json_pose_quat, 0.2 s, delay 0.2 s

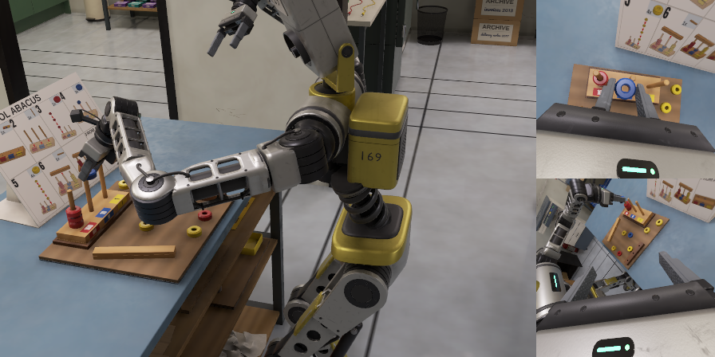R 408 -278 357, 20 79 -58, 77 -49 -40, 110. L 600 157 170, 58 -4 -82, -7 -100 0, 35. Base. Camera -242 1321 885, 28 -83 -48, -95 -30 -3
{"right": {"position": [0.408, -0.278, 0.357], "rotation": [0.362, -0.818, -0.350, -0.278], "gripper": 0.110}, "left": {"position": [0.600, 0.157, 0.170], "rotation": [0.010, 0.952, -0.035, 0.304], "gripper": 0.035}, "base": [0.000, 0.000, 0.000]}

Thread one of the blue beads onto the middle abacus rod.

{"left": {"position": [0.625, 0.142, 0.168], "rotation": [0.010, 0.952, -0.031, 0.304], "gripper": 0.025}}
